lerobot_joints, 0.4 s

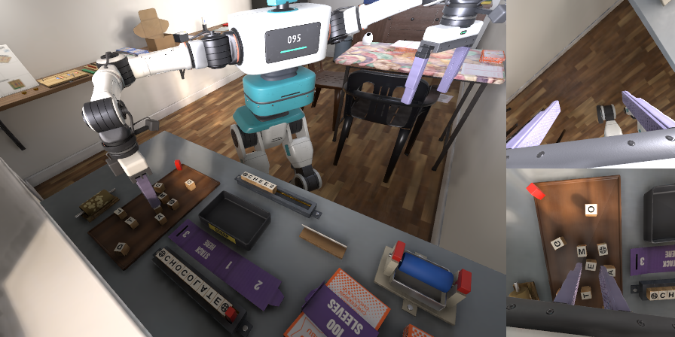R joints 95 93 -96 94 -90 89 -107, 354 -565 65, 0 0 -100, 95 31 0, 36. L joints 118 42 -102 90 -69 97 -133, 481 229 228, 0 0 -100, 0 -100 0, 128. Torso joints 285. Camera 873 -435 526, -71 25 -66, 39 92 -8
{"right_j1.pos": 95.4, "right_j2.pos": 92.8, "right_j3.pos": -96.2, "right_j4.pos": 94.0, "right_j5.pos": -90.2, "right_j6.pos": 89.4, "right_j7.pos": -106.8, "right_grip.pos": 28, "left_j1.pos": 118.2, "left_j2.pos": 42.1, "left_j3.pos": -101.8, "left_j4.pos": 90.0, "left_j5.pos": -69.2, "left_j6.pos": 97.5, "left_j7.pos": -132.8, "left_grip.pos": 100, "t1.pos": 284.6}

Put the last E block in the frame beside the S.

{"right_j1.pos": 94.9, "right_j2.pos": 92.7, "right_j3.pos": -96.4, "right_j4.pos": 94.0, "right_j5.pos": -90.3, "right_j6.pos": 88.8, "right_j7.pos": -106.6, "right_grip.pos": 28, "left_j1.pos": 118.2, "left_j2.pos": 42.0, "left_j3.pos": -101.8, "left_j4.pos": 90.0, "left_j5.pos": -69.2, "left_j6.pos": 97.5, "left_j7.pos": -132.8, "left_grip.pos": 100, "t1.pos": 284.6}
